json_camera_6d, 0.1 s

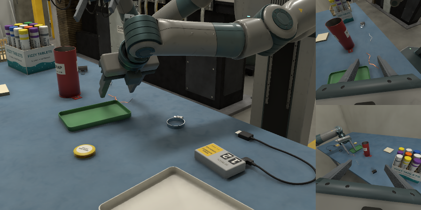R -219 -317 1248, -14 78 -61, -92 13 38, 128. L -109 -41 966, -30 38 88, 91 -18 38, 70. Camera 383, -2 -92 -40
{"right": {"position": [-0.219, -0.317, 1.248], "rotation": [-0.368, -0.618, -0.695, -0.918, 0.126, 0.375], "gripper": 0.128}, "left": {"position": [-0.109, -0.041, 0.966], "rotation": [-0.303, -0.907, 0.293, 0.906, -0.178, 0.385], "gripper": 0.070}}

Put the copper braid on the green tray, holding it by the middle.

{"right": {"position": [-0.219, -0.317, 1.248], "rotation": [-0.367, -0.618, -0.695, -0.919, 0.124, 0.375], "gripper": 0.128}, "left": {"position": [-0.110, -0.041, 0.968], "rotation": [-0.303, -0.907, 0.293, 0.906, -0.178, 0.385], "gripper": 0.056}}
